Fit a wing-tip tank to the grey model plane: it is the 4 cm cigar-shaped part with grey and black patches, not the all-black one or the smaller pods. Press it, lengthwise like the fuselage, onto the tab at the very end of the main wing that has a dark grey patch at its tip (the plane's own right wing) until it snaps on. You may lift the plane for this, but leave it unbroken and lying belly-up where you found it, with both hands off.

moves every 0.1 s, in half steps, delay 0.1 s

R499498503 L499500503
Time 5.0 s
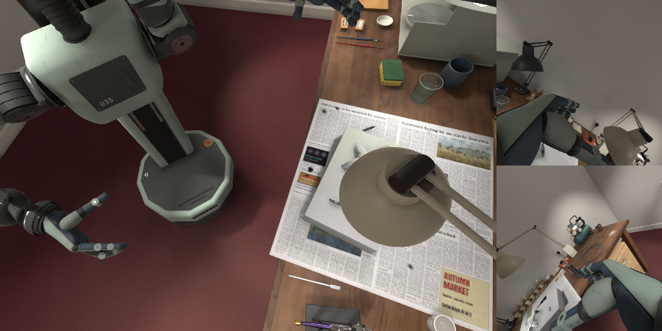C564 R429616279593506536533529410080t513490603i518589604m503590605r489590602e314581303 L531569351512504401401490488080t513510603i518411604m503411605r489410602e443545383

Lm500501500
Li498500500m500516499r500509501
Li496500500m500537488r500536496
Li496500500m501547468r502553473
Li497500500m502535463r502543457
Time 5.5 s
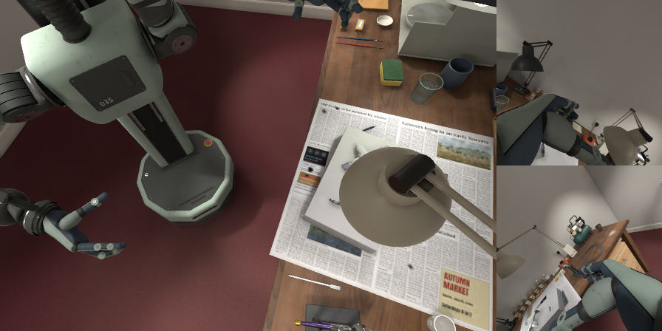C564 R429616279593506536533529410080t513490603i518589604m503590605r489590602e314581303 L531569351512504401401490488072t513510603i515411604m503439599r489435601e443545383

Lm501515474r502520463
hold
Lm500501495r500501494
Lm500500496r500500496
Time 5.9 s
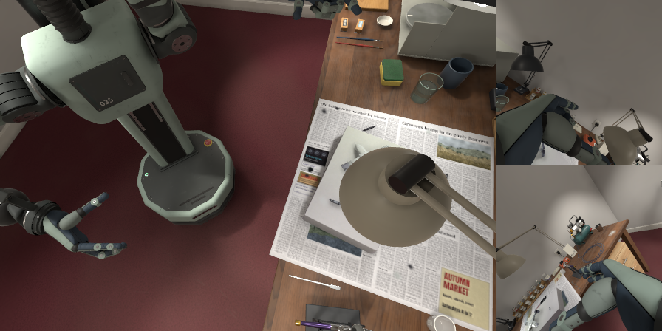C564 R429616279593506536533529410080t513490603i518589604m503590605r489590602e314581303 L531569351512504401401490488060t513511603i513411604m505463566r491467560e443545383

Rm500499500 Lr500499496
Ri498500500m500484499r500491501
Ri496500500m500463488r500464495
Ri496500500m501453468r502447473
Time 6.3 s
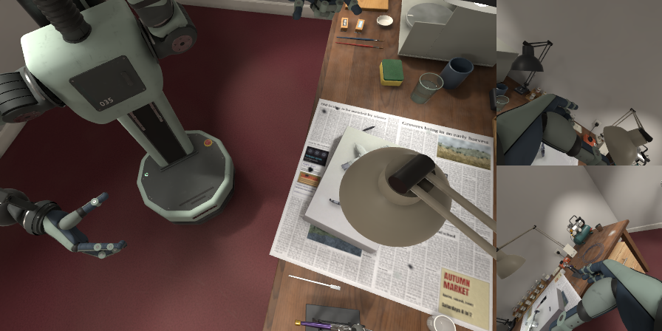C564 R429616279593506536533529410080t513490603i517589604m503579605r489584603e314581303 L531569351512504401401490488061t513511603i513411604m505463563r491466555e443545383

Ri497500500m502465463r502457456
Rm501485474r502481464
Rm501496489r501497482
Rm500499495r500499494
